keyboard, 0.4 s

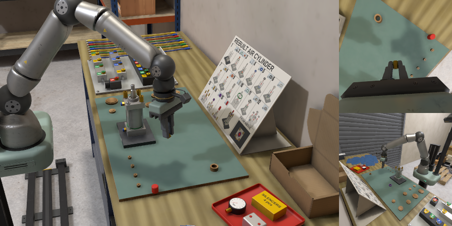R -10 683 1091, 6 100 -5, -62 0 -79, 15. Base. Camera 1667, 0 49 87, 100 1 0

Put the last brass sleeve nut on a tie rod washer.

> a31 r17 w25 i8 e12 j8 x5
